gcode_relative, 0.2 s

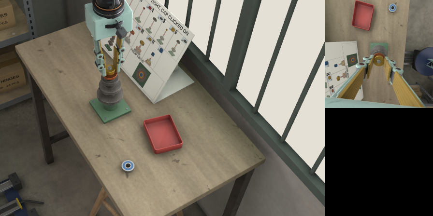R 833 -260 216, 0 0 -100, -99 12 0, 35. Camera 309 -1225 1379, 39 49 -78, 84 -54 7

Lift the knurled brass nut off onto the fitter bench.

G91 G1 X0.0 Y0.0 Z0.0 A0.0 B0.0 C17.0 S0.0
